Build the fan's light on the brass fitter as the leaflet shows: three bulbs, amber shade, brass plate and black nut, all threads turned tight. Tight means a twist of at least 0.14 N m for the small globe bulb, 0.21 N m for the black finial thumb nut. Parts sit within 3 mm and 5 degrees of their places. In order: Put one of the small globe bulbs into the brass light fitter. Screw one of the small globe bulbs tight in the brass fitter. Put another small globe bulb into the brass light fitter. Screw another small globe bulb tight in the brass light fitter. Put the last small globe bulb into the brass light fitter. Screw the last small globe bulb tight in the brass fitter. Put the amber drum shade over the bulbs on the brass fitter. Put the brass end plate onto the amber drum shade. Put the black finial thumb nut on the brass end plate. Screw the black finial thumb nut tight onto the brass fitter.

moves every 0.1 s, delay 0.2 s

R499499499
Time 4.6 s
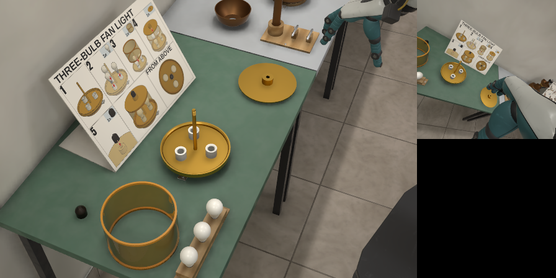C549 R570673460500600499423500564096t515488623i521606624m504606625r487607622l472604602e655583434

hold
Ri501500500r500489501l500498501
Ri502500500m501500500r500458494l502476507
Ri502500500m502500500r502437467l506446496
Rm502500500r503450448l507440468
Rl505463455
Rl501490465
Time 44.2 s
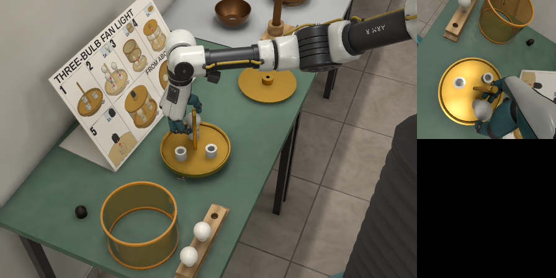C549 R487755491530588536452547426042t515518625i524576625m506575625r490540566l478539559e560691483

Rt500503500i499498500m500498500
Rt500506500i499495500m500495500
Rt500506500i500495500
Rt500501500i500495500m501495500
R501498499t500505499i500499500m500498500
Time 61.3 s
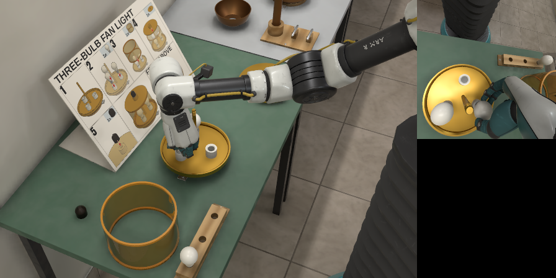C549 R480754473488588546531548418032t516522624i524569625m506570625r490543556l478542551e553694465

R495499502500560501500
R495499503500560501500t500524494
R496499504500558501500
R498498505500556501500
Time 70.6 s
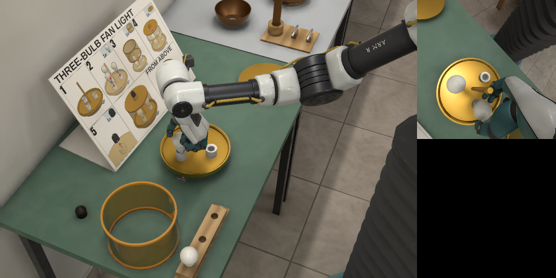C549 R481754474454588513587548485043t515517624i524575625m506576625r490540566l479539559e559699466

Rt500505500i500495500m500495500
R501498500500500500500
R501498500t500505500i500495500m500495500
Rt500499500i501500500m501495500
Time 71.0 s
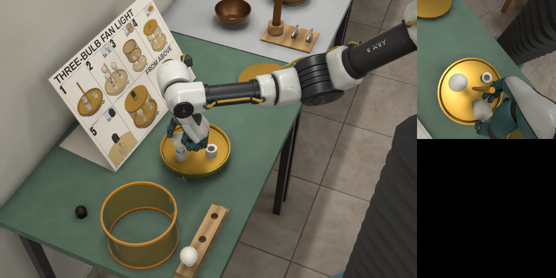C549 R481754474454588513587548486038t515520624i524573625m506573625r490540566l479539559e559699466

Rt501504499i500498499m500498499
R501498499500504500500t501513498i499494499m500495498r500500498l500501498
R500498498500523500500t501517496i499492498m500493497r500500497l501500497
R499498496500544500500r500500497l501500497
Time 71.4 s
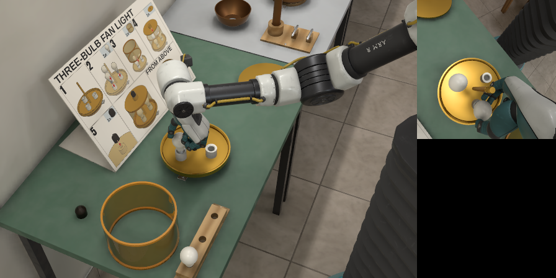C549 R481754474454588514587547484034t515521624i524571625m506571625r490540565l479539559e559699466

R498498495500555500500t503516497i499491499m500492498r500500497l501501498
R497498495500557501500r500500497l501500498
R496498496500558501500r500500497l500500498
R496498498499557501500i498491498r500500497l500500498
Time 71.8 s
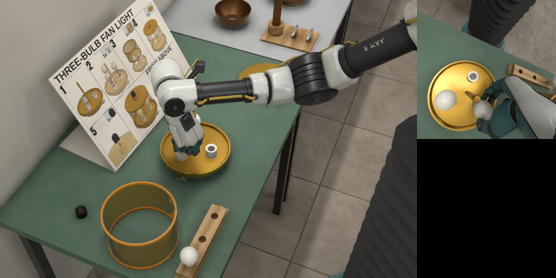C549 R480754473475588541555548431033t514522624i524570626m506571625r490540561l479540555e554696464

R496498500499557501500t503517496l500500498
R496499500500557501500m500492497r500501497l500501498
R496499502500557500500t503520495i499490497m500490497
R497498503500558500500t503521494l500501499
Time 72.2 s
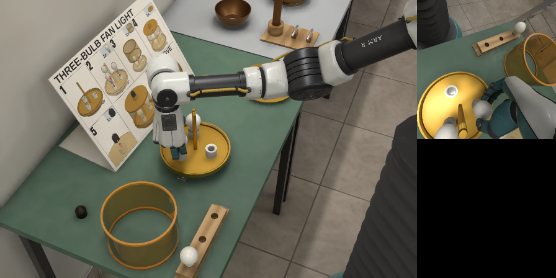C549 R480755473512588546486547413033t515522624i524570626m506570625r490540558l479540553e552693465

R498498503500557501500t503523494i498489497m499489497r500501499l500501499
R499499504500556501500m499489496
R500499504500555501500r499501499l500501499
R501499504500555500500
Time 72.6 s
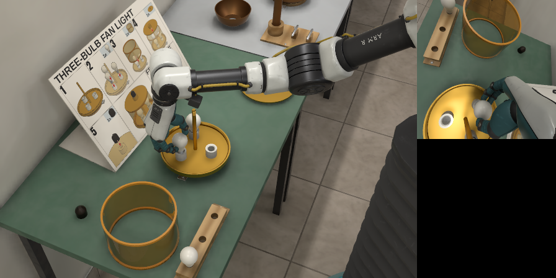C549 R479755474542588521426547452032t515523624i524570625m506570625r490541557l478541551e554693469

R502498505500555500500
R502498504500553500500
R503498503501537500500
R502498501501516500500
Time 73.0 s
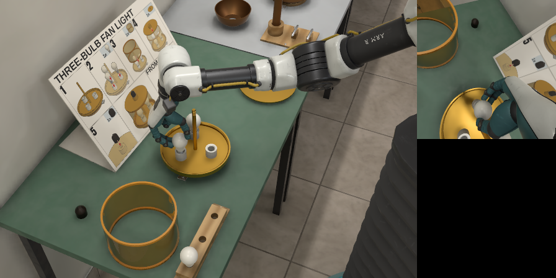C549 R479755475545588485414547518032t515523624i523570625m505570625r490542556l478542551e560696474

hold
R501498499500500500500
Rt502519495i499490498m500491497r500501500
Rt501508498i500496499m500496499
Rt500499500i500501500m500501500r500499500
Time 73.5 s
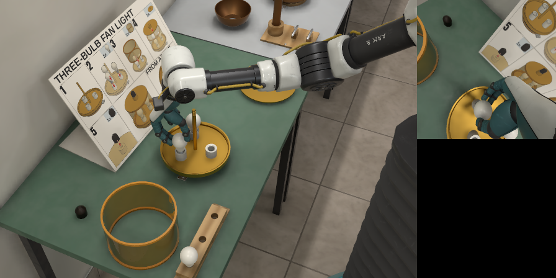C549 R479755475542588479417547531033t515522624i524571625m505570625r490542556l478542551e560696474

Rt500497500i500503500m500503500r500499500
R502498499500498500500t500496500i499504500m500504500
R501498497500482500500
R500499495500462500500i500502500m500502500
R500498494500450500500r500499502l500498504
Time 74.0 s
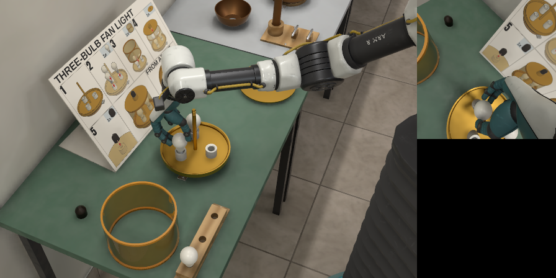C549 R479755475544588484414547522041t515518624i523575625m505574625r490541556l478542551e560696474

R501498494500446500500r500499506l500499503
R502498494500445500500m501501500r500499505l501498506
R504498494500444500500l501500503
R505498495500443501500r500500502l500500503
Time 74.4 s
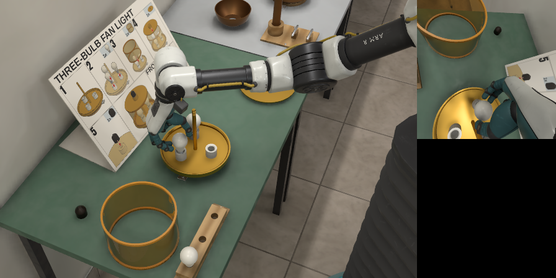C549 R479755474544588519423547457042t515518624i524575625m506575625r490540561l478540555e555694469

R506497497500443501500r500500502l500500502
R507497498500443500500r500500502
R507498498501443500500r500500502
R507499499501443500500r500500502l501500501
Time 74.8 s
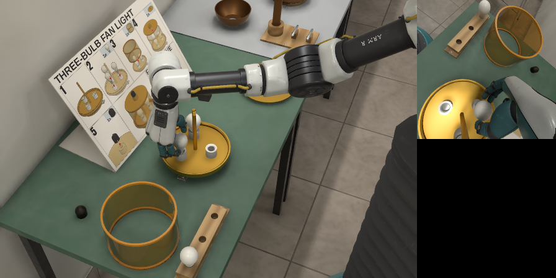C549 R480755473515588545480547414043t515518624i524575625m506576625r490540563l478540558e553693466

R507498500500443499500r500500502
R507498502500443499500
R506498502500443500500l500499501
R505498504501443500500
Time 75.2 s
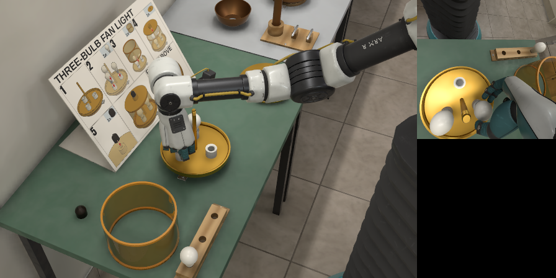C549 R481755473477588542550547427043t515518624i524575625m506576625r490540566l479540559e554695464

R504498504501444500500
R503498503500457499500
R502498501500479499500
hold
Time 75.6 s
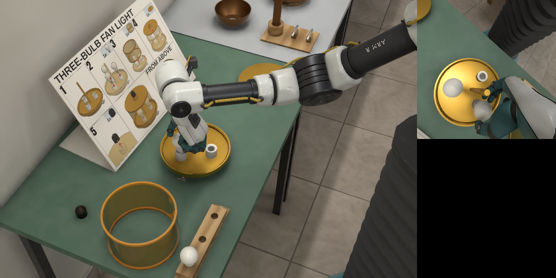C549 R481755474455588515586547482043t515518624i524575625m506576625r490540566l479539560e559699466

hold
Rt500505500i500495500m500495500
hold
Ri500495500m500495500
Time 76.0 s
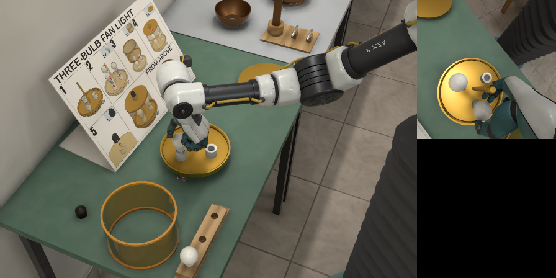C549 R481755474455588513587547486041t515519624i524574625m506575625r490540566l479539560e559699466

Rt500499500i500499500m500495500
Rt500504499i500498499m500498499
R501498499500504501500t501514498i499494499m500494498r500501498l500501498
R500498498500523501500t502523495i499490498m499491497r500500497l501500497
R499498496500544500500t502523494i499489497m499490496r500500497l501500497
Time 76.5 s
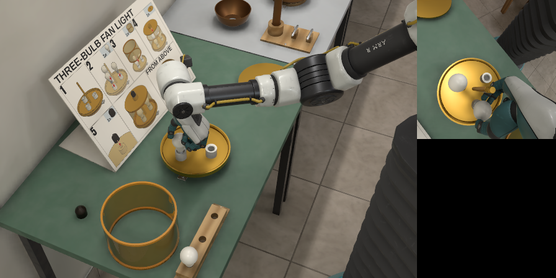C549 R481755474454588514587547484035t515521624i524571625m507571625r490540565l478539559e559699466

R498499495500555500500t503524494i499488497m499488496r500500497l501501497
R497499495500558500500r500500497l501500497
R497498497499557501500r500500497l500500498
R496498498499557501500r500500497l500500498
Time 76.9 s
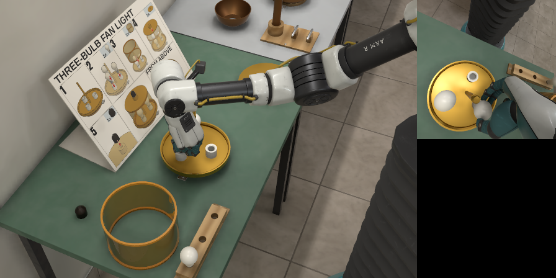C549 R480755473479588543547547426033t514522624i524570625m506570625r490540561l479540555e554696464

R496499499500557501500
R496499500500557500500r500501497l500501498
R497499501500557501500
R497499503500557501500
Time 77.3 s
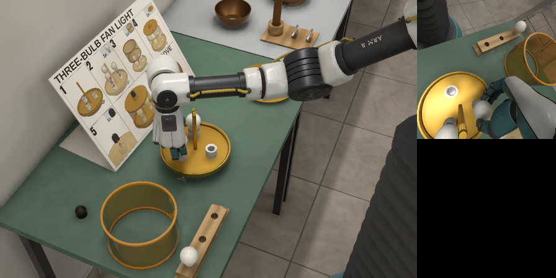C549 R480755473513588546486547413033t514522624i524570625m506570625r490540558l479540553e552693465

R498499503500557501500t505524493r500501499l500501499
R499499504500557501500
R500499505500555501500
R501499505500555500500r499501499
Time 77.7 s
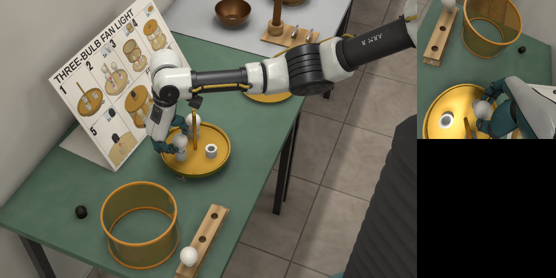C549 R479755474542588522426547452033t514522624i524570625m506570625r490542557l478541551e554694469

R502499504500554500500
R503499504500553501500
R503499502500537501500
R502499500500515500500
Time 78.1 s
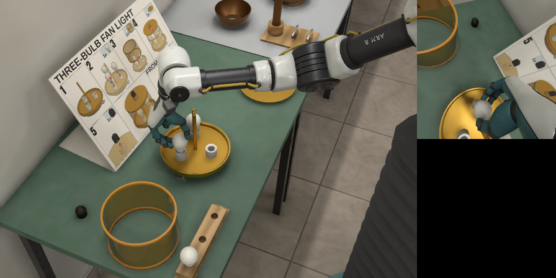C549 R479755475543589482415546525033t515522624i524570625m506570625r490542556l478541551e560696474

hold
hold
Rt502514497i499493499m500493498
Rt500502500i500499500m500499500
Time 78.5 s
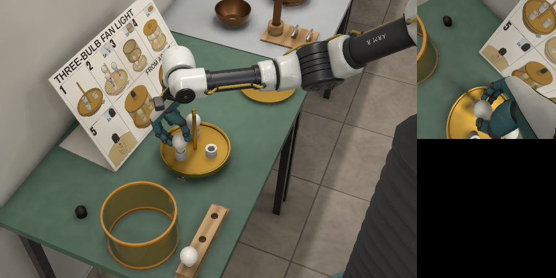C549 R479755475542588479417546530034t515522624i524571625m506571625r490542556l478541551e561696474

Rt500498500i500502500m500502500
R502499498500497500500t500497500i500504500m500504500
R501498497500479500500t500497500i500504500m500504500
R500498495500458500500
R500497494500448500500r500499502l500499502
R501498494501446500500r501497503l500499504
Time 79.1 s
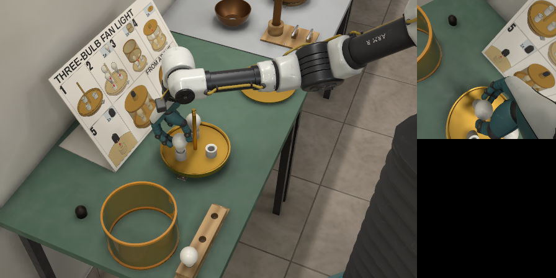C549 R479755474546588488412547512041t515518624i524575625m506575625r490542556l478541551e558696473

R503498495501445500500i499501500r500499506l500499503
R504498495500443500500r500499504l501498503
R505497496500443500500m501500500r500500503l501498503
R506497497500443500500r500500502l501499503
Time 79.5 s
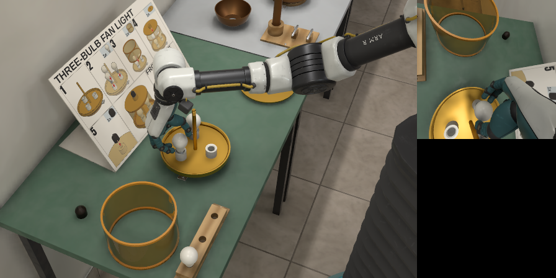C549 R479755473540588525430547446043t515518624i524576625m506576625r490540561l478540555e554693468

R507498497500443500500r500500502
R507498498500442500500r500500502l500500502
R507498499500443500500r500500502
R507498501500444500500r500500502
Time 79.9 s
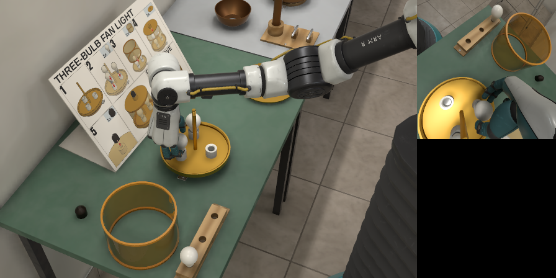C549 R480755473508588547493547412043t515518624i523576625m507576625r490540564l479539558e553694465

R507498502500444500500
R506498503501443500500
R505498504501443500500
R504498504500445499500
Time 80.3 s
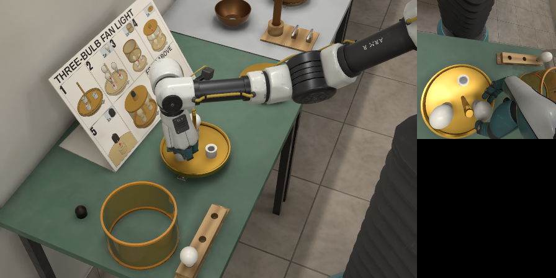C549 R481755473471588538560548436043t515518624i523576625m507576625r490540566l478538559e556697465

R503498503500462499500
hold
R501498499501497500500
hold
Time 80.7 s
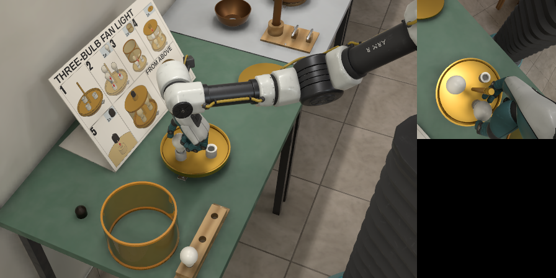C549 R481755474454588513587547485043t515518624i523576625m507576625r490540566l478538559e559699466

hold
Rt500504500i500496500m500496500
Rt500505500i500495500m500495500
Rt500505500i500495500m500495500
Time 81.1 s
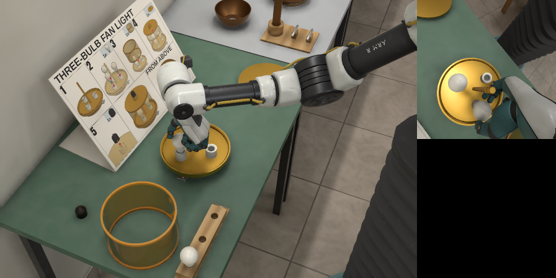C549 R481755474454588513587547486043t515518624i523576625m507575625r490540566l478538559e559699466

R501499500t500499500i500495500m500495500
Rt500501500i500499500m500499500
R501498499500503500500t501510498i500496499m500496498r500500499l501501500
R499498498500523501500t502520496i499493498m499493497r500500497l501501498
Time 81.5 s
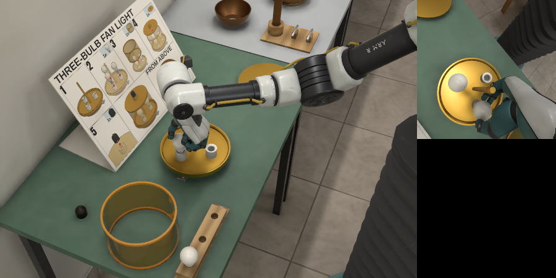C549 R481755474454588513587547486036t514519625i524571626m507570626r490540566l478538559e559699466

R498499496500545501500t503525493i499489497m499490496
R498498495499555500500t504523494r500500497l501500497
R497498495499557500500t504523494i499489497m500489496r500500497
R497499497500557501500m500489497r500500497l500500498
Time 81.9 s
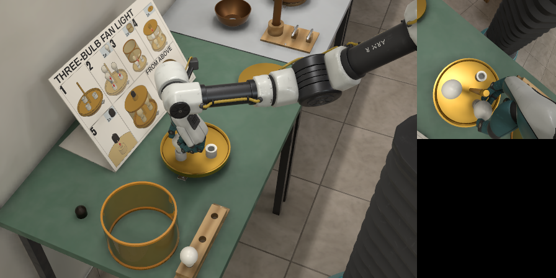C549 R481755473464588531573548451033t514522624i524570625m506570625r490540563l479539557e555697464

R497499498500557501500r500500497l500500498
R497498499500557501500
R497498500500557500500r500501497l500501498
R497499501499556501500
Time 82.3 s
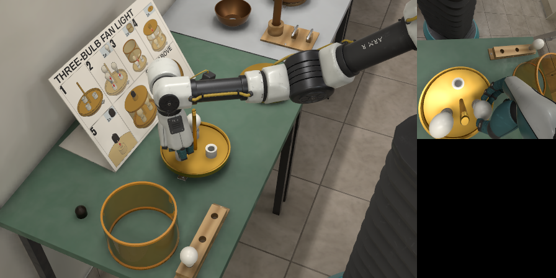C549 R480755473498588548513548413032t514522624i524570625m506570625r490540560l479539554e552693464

R497499502500556501500
R498498503500557501500t505523494r500501499l500501498
R499499504500557500500
R501499504500556500500
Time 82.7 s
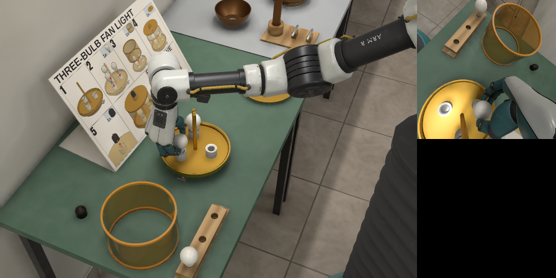C549 R479755473534588533444547432032t514522624i524570625m506570625r490541558l479540553e553693468

R502499504500555501500r499501499l500501499
R503499504500554501500
R504499504500553500500
R503499502500536500500
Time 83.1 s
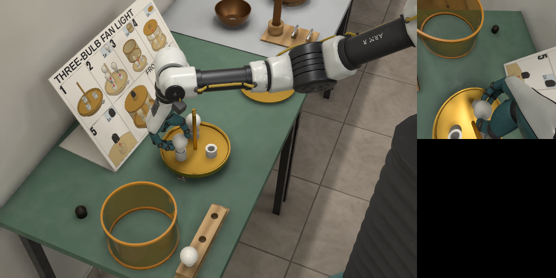C549 R479755474546588494411546502032t514522624i524570625m506570625r490542556l478542551e558696473

R503499500501515500500
hold
R502499498
Rt503520495i498490498m500490497r500501500
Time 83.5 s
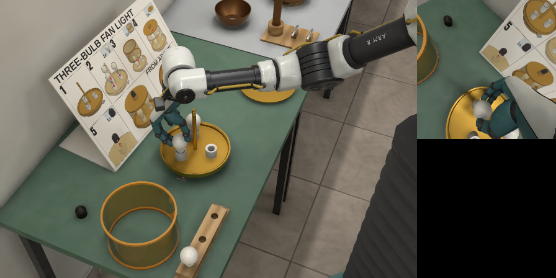C549 R479755475542589479417546531032t515522624i524570625m506570625r490542556l478542551e561697474

Rt501508499i499496500m500496499
Rt500499500i500501500m500501500r500499500
Rt500497500i500503500m500503500r500499500
R502499498500498500500t500496500i500504500m500504500
R501499497500482500500
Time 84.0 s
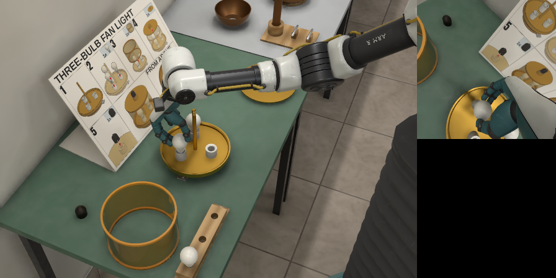C549 R479756475542589480417546531037t514520624i524572625m506572625r490542556l478542551e561697474

R501498496500462500500i500501500
R500497494500449500500m500502500r500499502l500499501
R501498494500446500500t501500500
R502498494500445500500i500501500r500499506l501498505
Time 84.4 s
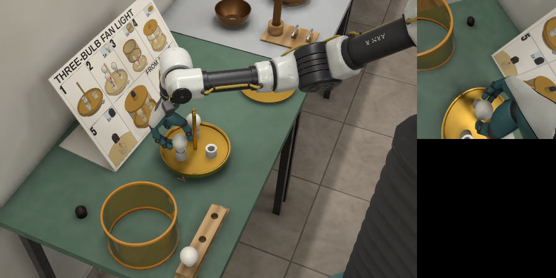C549 R479756474547588500412547490042t514518624i524575625m507575626r490541557l478542551e558695472

R504498495501444500500r500500504l501499503
R505497495501443500500r500500503l501498504
R506498496500444500500r500500502l501498503
R506498497500443500500r500500502
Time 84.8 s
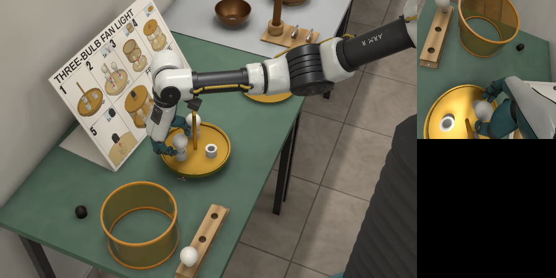C549 R480756473532588535447547430043t515518624i524576625m507576626r490541562l479540555e553693467

R507498498500443500500r500500502l500500502
R507497500500443500500r500500502
R507498501500444500500r500500502
R506498501500443499500r500500502l500500501
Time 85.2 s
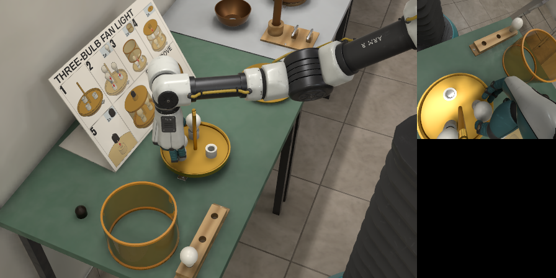C549 R480756473496588547517547413043t515518624i524576625m507576626r490540564l479538558e553694464

R506498502501443499500
R505498504501444500500
R505499505500444500500l501501501
R503498503500458500500
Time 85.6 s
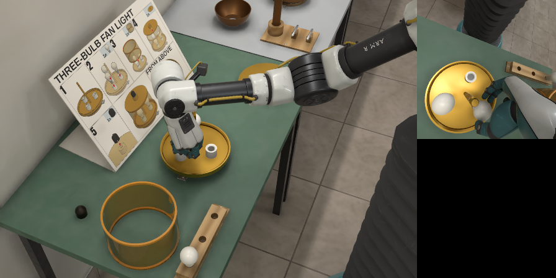C549 R481756473462588529575548455043t515518624i524576625m507576626r490540566l478538559e557698464

R502498501500480500500
hold
hold
Rt500501500i500499500m500498500
